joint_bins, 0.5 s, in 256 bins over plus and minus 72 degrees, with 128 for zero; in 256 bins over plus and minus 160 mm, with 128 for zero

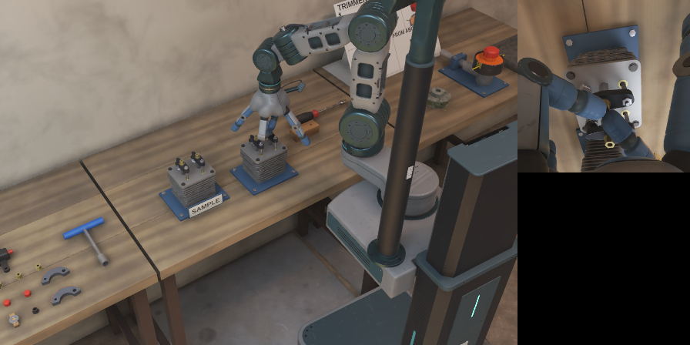R joints -12 -26 -6 130 0 56 -94, 432 197 952, 0 0 -100, -66 75 0, 2, tips 0 -10 128, 106 0 152, 0 10 128, -107 0 152. Torso joints 568. Base. Camera -764 876 2018, 66 -35 -66, -49 -87 -2

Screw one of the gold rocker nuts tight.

112 153 125 131 128 127 225 1 128 128 128 123 128 130 128 128 128 132 128 130 128 128 128 128
